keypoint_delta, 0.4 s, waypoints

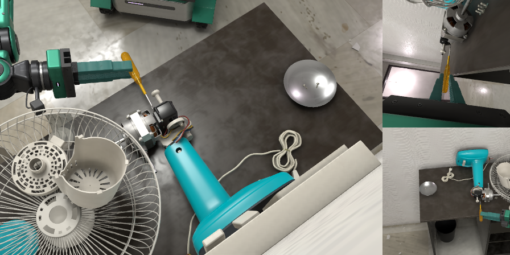R -151 868 461, 97 18 18, -17 98 -9, 17. Camera 901, 0 94 35, 100 0 0

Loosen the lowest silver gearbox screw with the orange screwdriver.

R501504498499504500503487502
